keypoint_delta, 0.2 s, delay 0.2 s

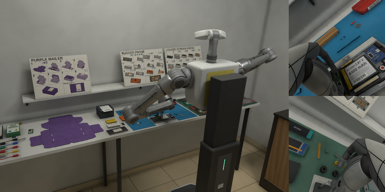R 659 743 2118, 0 100 0, -22 0 98, 17, tips 16 28 122, 18 74 123, 7 47 81, -10 43 72. L 135 861 1821, 0 100 0, 44 0 -90, 21, tips 15 -25 122, 18 -76 124, 7 -48 70, -11 -46 62. Base. Camera 896, 1 35 93, 100 -2 0

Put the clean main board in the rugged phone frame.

R500500500499500504501500495t500500500i500499500m500500500r500500500 L500510500493500514507500487t500496499i500505499m500500500r500501500 B500500500
